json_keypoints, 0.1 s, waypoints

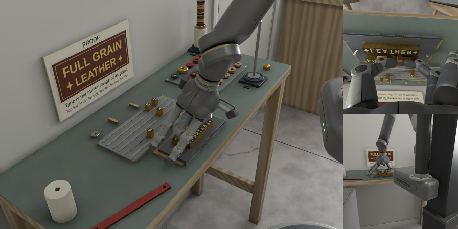R 509 79 39, 30 -10 -95, 34 94 1, 15, tips 0 -20 158, 30 123 159, 0 18 160, -30 120 161. Base. Camera 333 833 631, 23 -79 -57, -97 -26 -3
{"arm": {"points": [472.9, 90.9, 153.3, 502.7, 62.4, 39.3, 514.6, 94.9, 39.6], "thumb": [0.0, -20.1, 157.7], "index": [30.3, 122.5, 159.0], "middle": [0.0, 17.8, 160.2], "ring": [-30.3, 119.9, 161.2]}, "base": [0.0, 0.0, 0.000]}

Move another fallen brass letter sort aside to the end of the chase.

{"arm": {"points": [475.2, 87.1, 148.1, 503.5, 60.9, 33.2, 514.9, 92.6, 33.7], "thumb": [0.0, -20.0, 157.7], "index": [30.3, 125.7, 155.8], "middle": [0.0, 18.1, 160.4], "ring": [-30.3, 123.7, 157.5]}, "base": [0.1, 0.0, 0.000]}
